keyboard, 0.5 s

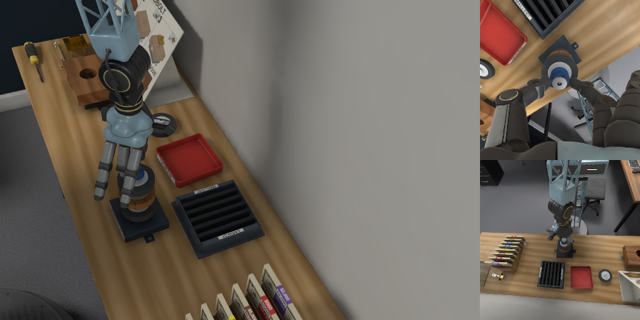R -162 925 818, 1 100 0, -26 0 -97, 35, tips 0 -30 176, 30 125 157, 0 28 178, -30 124 157. Camera 1944, 7 74 67, 100 -9 0

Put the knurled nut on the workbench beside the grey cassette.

> a1 e33
